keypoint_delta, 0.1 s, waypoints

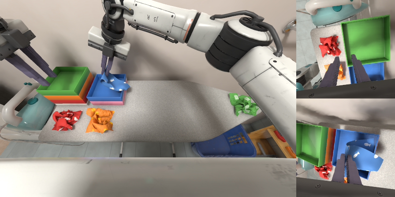R -197 302 361, -45 89 3, 89 45 1, 6. L -379 262 277, -1 100 0, 0 0 100, 35. Base. Head 0 55. Camera 1343, 0 82 57, 100 0 0

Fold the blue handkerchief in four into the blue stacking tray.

R488506498510506504503500503 B500500500 E500500
